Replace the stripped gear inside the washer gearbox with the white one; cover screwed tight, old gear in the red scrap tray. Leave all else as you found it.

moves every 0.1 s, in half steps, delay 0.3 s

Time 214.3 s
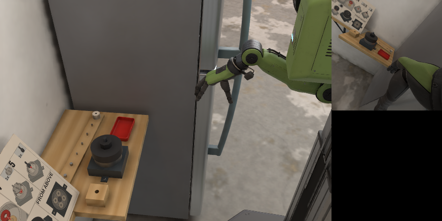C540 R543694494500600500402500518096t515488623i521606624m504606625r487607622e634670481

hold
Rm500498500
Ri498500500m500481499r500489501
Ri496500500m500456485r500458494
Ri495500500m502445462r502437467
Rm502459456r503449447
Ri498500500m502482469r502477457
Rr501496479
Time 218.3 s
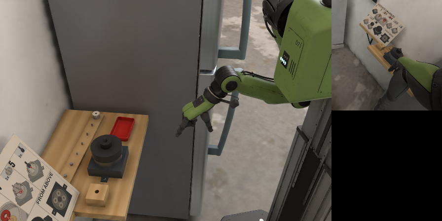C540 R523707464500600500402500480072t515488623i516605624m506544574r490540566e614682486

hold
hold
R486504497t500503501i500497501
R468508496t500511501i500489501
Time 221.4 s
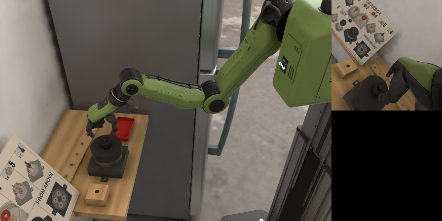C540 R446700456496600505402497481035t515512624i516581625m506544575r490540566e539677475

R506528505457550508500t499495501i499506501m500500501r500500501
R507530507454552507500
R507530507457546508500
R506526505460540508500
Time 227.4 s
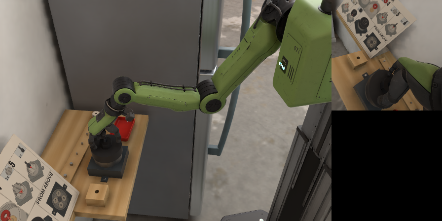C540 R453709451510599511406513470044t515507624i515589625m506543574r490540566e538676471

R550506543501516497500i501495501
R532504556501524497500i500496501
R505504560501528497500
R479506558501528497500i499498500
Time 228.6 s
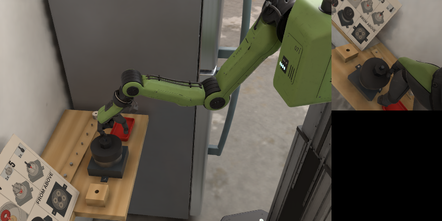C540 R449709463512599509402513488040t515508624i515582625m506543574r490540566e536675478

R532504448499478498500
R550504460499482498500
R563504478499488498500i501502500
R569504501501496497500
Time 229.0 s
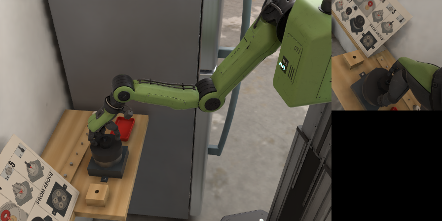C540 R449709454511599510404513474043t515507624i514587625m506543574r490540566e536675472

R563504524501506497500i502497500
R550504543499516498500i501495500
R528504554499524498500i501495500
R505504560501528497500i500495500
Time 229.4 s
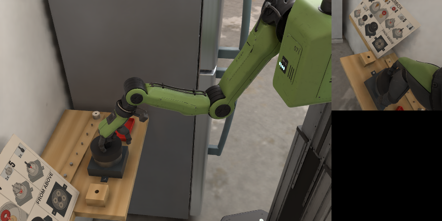C540 R461709452510599511406513468046t515507624i515592625m506543574r490540566e546681472

R480504555501526497500
R459502546502522499500i499497501
R442502528502514499500
R431502509i499501500
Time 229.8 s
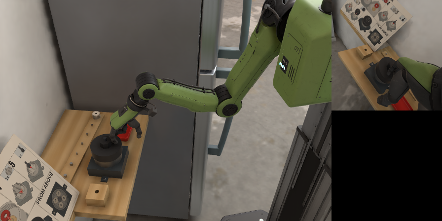C540 R464709463512599509402513486042t515507624i516585625m506543574r490540566e548682480

R435502487500496500500i499504500
R444502465500486500500i500505500
R464502455500482500500i500506500
R481502452500480500500i500506500
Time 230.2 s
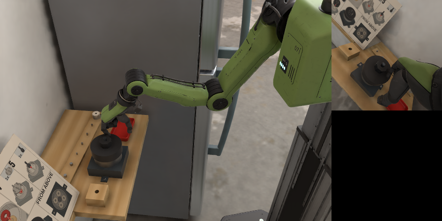C540 R452708465513599508401514491040t515507624i515582625m506543574r490540566e538676480

R496504459500484500500i500506500
R504504471500488500500i500506500
R506500481
R504492492498498501500
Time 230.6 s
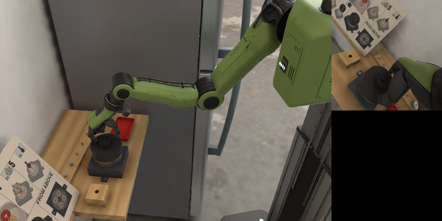C540 R447708457512599510403514479042t515507624i514585626m506543574r490540566e533673474

R502484499494508509500i501502500
R500478510489518520500i501498500
R502482513486522522500
R502488513488516518500i500497500
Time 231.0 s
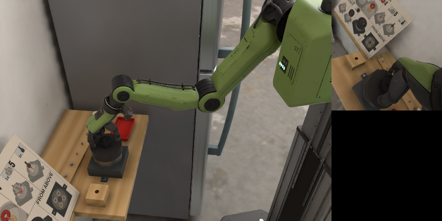C540 R448707455511599509404513477044t515507624i515589626m506543574r490540566e535674473

R500496507492510510500
R499500503498504504500
hold
hold
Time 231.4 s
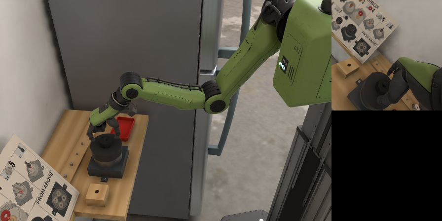C540 R447704457498600500401498489043t515507624i515587626m506543574r490540566e540678476

hold
hold
hold
hold
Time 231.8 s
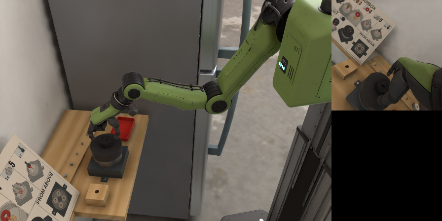C540 R447704457497600500401497489043t515507624i515586626m506543574r490540566e541678476

R505502507502500496500
R514504517504502492500
R524508532507502485500
R533512540509504482500
R529512538509504482500
R522512528507502485500
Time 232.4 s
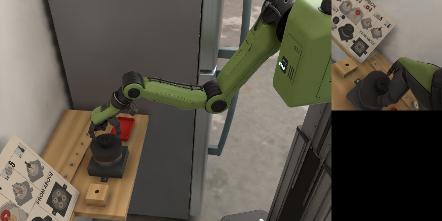C540 R449705459501600502400501490043t515507624i515586626m506543574r490540566e541678478

R513512518
R504514509502500496500
R494510502
R486506497
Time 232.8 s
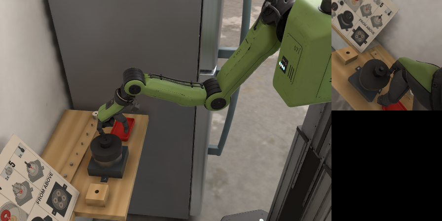C540 R455707466512599507401513492043t515507624i515586626m506543574r490540566e541678481

R476506490500496500500
R469504483500492500500i500503500
R467504470501488497500
R470504457501484497500i500504500
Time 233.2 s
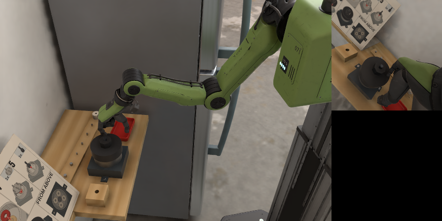C540 R454708466513599508401513492041t515507624i515584625m506543574r490540566e539677480

R482504449499480498500
R498504448500480500500i501504500
R516504450500480500500
R531506457500482500500
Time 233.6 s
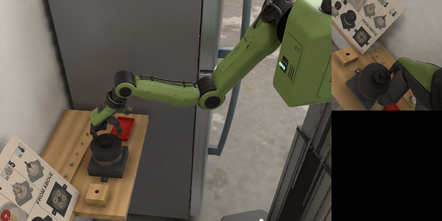C540 R447708460512599509402514483042t515507624i514585625m506543574r490540566e534674475

R538506467501484497500
R538504478501488497500
R533504487i501498500
R523504494
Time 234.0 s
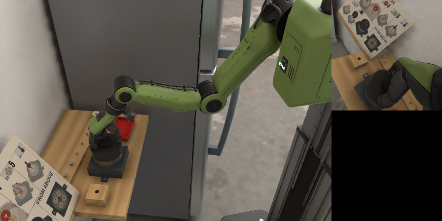C540 R451708452510599511405513471044t515507624i514589625m506543574r490540566e538676471

R508494502498502501500i501497500
R494484509496508505500i501496500
R472480522492522513500
R458482534486534519500i500499500
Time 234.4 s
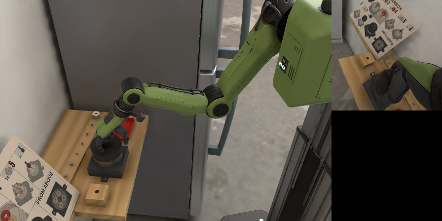C540 R456708450510599511406513467044t515507624i515589625m506543574r490540566e541678470

R460488533486530519500
R474494523490520514500
R488498511
hold
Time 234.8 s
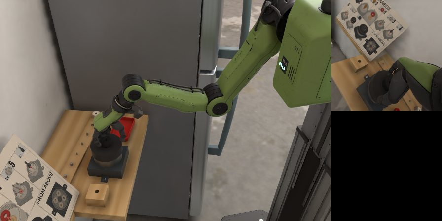C540 R450705454501600503401502483043t515507624i516586625m506543574r490540566e541678475

hold
hold
hold
hold
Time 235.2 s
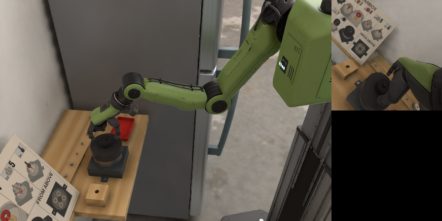C540 R447704456497600500401497489043t515507624i516586625m506543574r490540566e541678476

R500500500
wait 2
R498504501493510500500t500504500i500494500
R499508503486520500500
R501516504478530500500t500504500i500494500
R502518506472536502500t500504500i500496500
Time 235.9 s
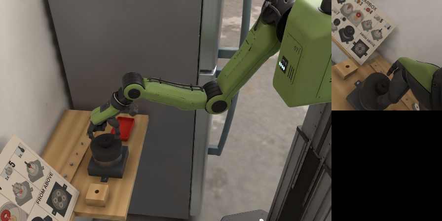C540 R447704456497600498400497491041t515508624i516585625m506543574r490540566e541678476

R502516506477532502500
R502510503484520501500t500503500
R500504500491510501500t499500500
R500502500t500506500i500493500m500500499r500500499
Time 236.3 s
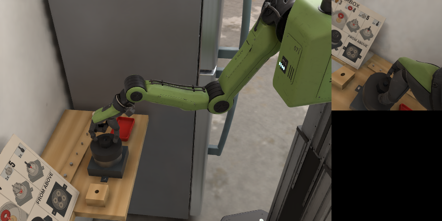C540 R447708457495598483401497514033t515513624i516578625m506543574r490540566e544680478

R500500500500500500500t500502500i499499500m500500501r500500501
Rt501507499i500494499m500500499r500500499
Rt500503500i500497500m500500501r500500501
Rt500504500
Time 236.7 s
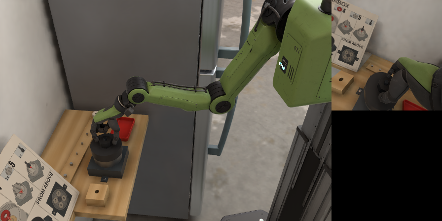C540 R447708457494598479402497518027t515517624i515574625m506543574r490540565e544680479

R500500500t500499501i500497501
Rt500498500i500496500
Rt500503500i500498500
Rt501511498i501491498m500500498r500500498
Rt501518496i502485496m500500497r500500497
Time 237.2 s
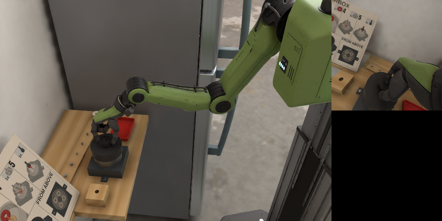C540 R447708457494598479402497518024t515519625i515571625m506543574r490540566e544680479

Rt501519495i502483495m500500497
R500500500500498500500t501519496i502482495m500500497r500500497
R499498498507490500500m500500497r500500497
R498498497516480499500m500500497
R499496496520472498500m500500497r500500497
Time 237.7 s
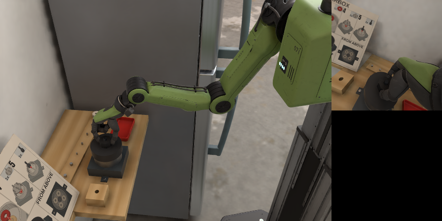C540 R447708457494598480402497518020t515522624i516570625m506543571r490540563e544680479

R499492496523470498500
R499478496519474499500m500500497r500501497
R501460497512484499500
R501444497507492500500m500500497r500501498
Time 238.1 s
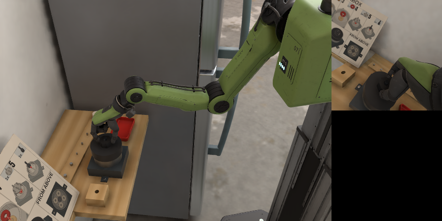C540 R447708457497600492400497500020t515522624i515570625m506543567r490540559e542679477

R498434494503496501500
R496434469499494498500
R491438438496488498500m500501499r500501499
R487464404493480497500
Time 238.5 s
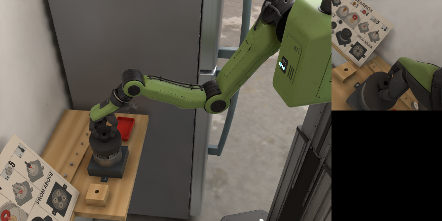C540 R447696456497600498400497491020t515522624i515570625m506543564r490542557e539677476

R485492379492474498500
R484520372492472498500
R485536379493474500500
R490570412496480501500
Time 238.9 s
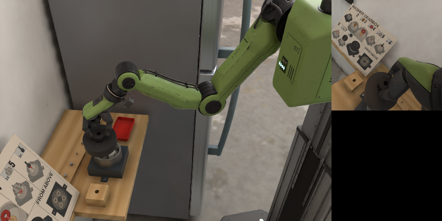C540 R445690439500600493402498479021t515522624i515570625m506544563r490542556e533672465

R495598447499488503500
R500606478
R502594492
R501576502500502500500
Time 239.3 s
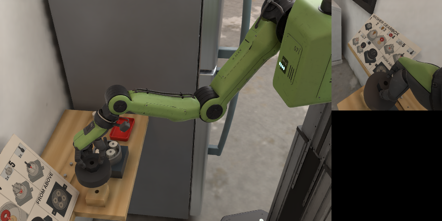C540 R443706419501600491406498465021t515522624i515570625m506544563r490542556e533669456

R501562502
R501542502
R501528502
hold
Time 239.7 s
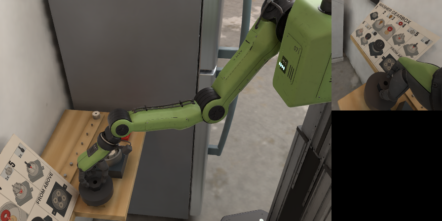C540 R443720419501600492406498466021t515522624i515570625m506544563r490542556e534670456

hold
R500500500500500500500
hold
Rt501514497i502486497r500501500
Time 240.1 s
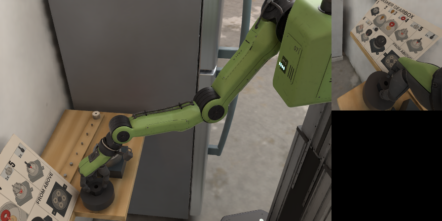C540 R443723419500600492406498466021t515522624i515570625m506544563r490542556e534670456

Rt500505499i500495499r500501500
Rt500499500i500501500r500499500
Rt500498500i500502500r500499500
Rt500497500i500503500
Rt500496500i500504500
Rt500495500i500505500m500499505r500499504
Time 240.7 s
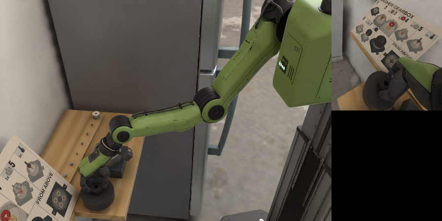C540 R443723419501600492406498466024t515519624i515572625m506544563r490542556e534670456

Rt500497500i500504500m500500506r500499505
Ri500503500m500500506r500499505
Rm500500506r500499506
Rm500499505r500499505
R500488500
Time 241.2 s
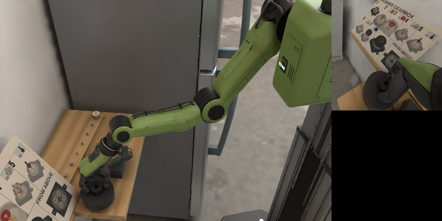C540 R443723419501600492406498466031t515515624i515577625m506544568r490541560e534670456

R499472503m500500502
R501444512498502501500
R503424525500504500500t500505500i500496500
R505412550500510500500i500495500
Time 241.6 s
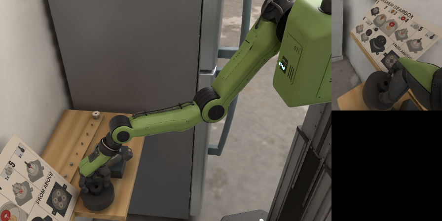C540 R443721419500600492406498466031t515515624i515578625m506543574r490540566e534670456

R507414578502516499500t500505500
R510424598504520499500t500501500i500499500
R509436608506522498500t500506499i500495499m500500499
R511458611507524500500t500502500i500498500m499500500
